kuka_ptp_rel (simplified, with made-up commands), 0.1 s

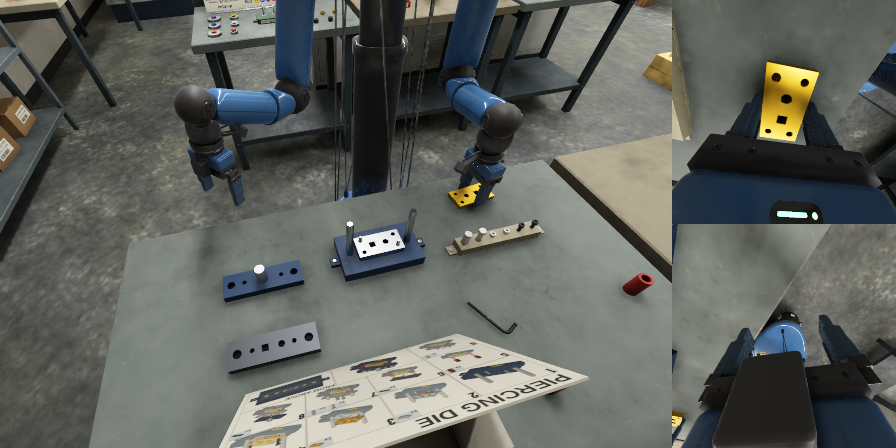R joints 30 8 111 0 -115 0, 428 -416 92, 6 -4 -100, -50 -87 0, 94. L joints 2 -10 117 0 -107 109, 369 228 19, 0 0 -100, -93 -37 0, 56. Torso joints 743. Base. Camera 989 -113 645, -64 -3 -77, -2 100 -3

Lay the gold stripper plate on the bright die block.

L: PTP_REL {A1 -0.18, A2 0.71, A3 0.98, A4 0.01, A5 -1.69, A6 -1.32}
L: GRIP(45.9)
